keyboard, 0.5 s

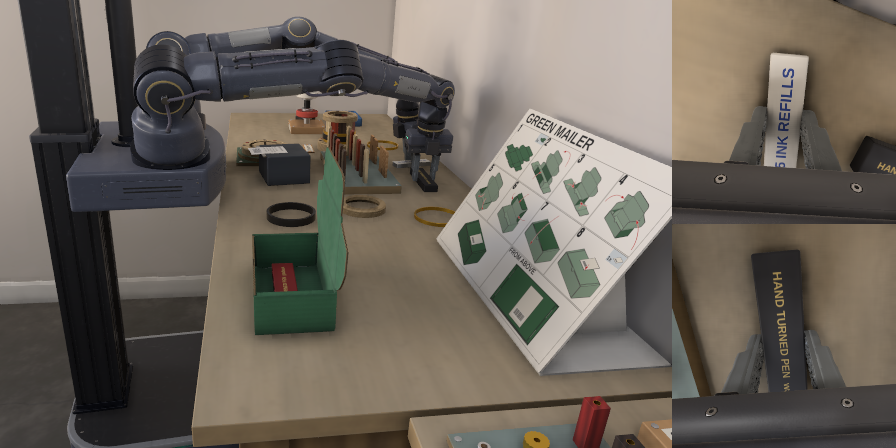R 245 426 1367, -1 99 14, 99 -1 12, 35. L 234 428 1518, 16 99 7, 38 0 -93, 29. Base. Camera 445, 2 39 92, 100 -4 0

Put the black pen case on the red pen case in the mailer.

R> a4 r100 s3 x3 L> a5 r102 x3
